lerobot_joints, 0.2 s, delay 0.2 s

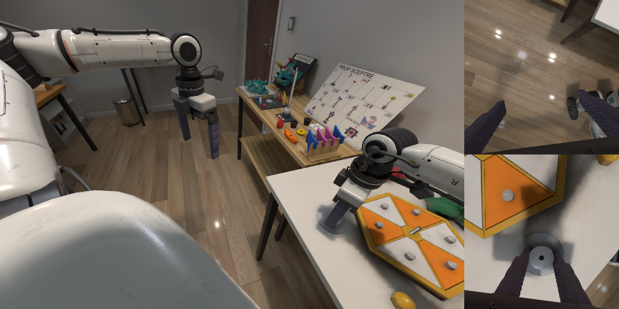R joints 91 4 -99 67 -85 82 -22, 517 11 20, 0 0 -100, -99 11 0, 41. L joints -16 109 22 109 109 -88 26, 377 420 152, 0 0 -100, 0 -100 0, 128. Torso joints 269. Base. Camera 133 57 468, 56 52 -64, 68 -74 0
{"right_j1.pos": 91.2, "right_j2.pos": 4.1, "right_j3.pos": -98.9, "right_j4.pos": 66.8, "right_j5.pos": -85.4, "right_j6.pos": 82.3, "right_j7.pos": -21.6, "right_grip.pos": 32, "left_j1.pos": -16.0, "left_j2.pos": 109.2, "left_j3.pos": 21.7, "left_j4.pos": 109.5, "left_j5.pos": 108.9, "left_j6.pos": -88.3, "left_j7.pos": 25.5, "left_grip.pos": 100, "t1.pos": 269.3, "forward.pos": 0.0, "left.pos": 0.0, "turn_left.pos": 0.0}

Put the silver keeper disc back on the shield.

{"right_j1.pos": 92.2, "right_j2.pos": 4.2, "right_j3.pos": -98.7, "right_j4.pos": 67.0, "right_j5.pos": -84.7, "right_j6.pos": 82.9, "right_j7.pos": -21.5, "right_grip.pos": 24, "left_j1.pos": -16.0, "left_j2.pos": 109.1, "left_j3.pos": 21.6, "left_j4.pos": 109.6, "left_j5.pos": 108.8, "left_j6.pos": -88.1, "left_j7.pos": 25.6, "left_grip.pos": 100, "t1.pos": 270.7, "forward.pos": -0.1, "left.pos": 0.0, "turn_left.pos": 0.0}
